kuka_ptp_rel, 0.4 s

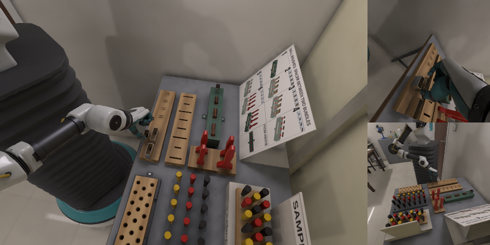R joints -49 31 126 10 -33 -18, 226 -316 62, 22 -30 -93, 81 59 0, 29, tips 15 16 124, 15 77 125, 7 44 74, -10 40 66, -21 39 60. Torso joints 450. Base. Camera 14 -706 704, 43 39 -81, 70 -71 3

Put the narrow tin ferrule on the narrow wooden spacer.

PTP_REL {A1 1.82, A2 -3.13, A3 -2.92, A4 2.16, A5 0.85, A6 -5.02}
GRIP(29.1)
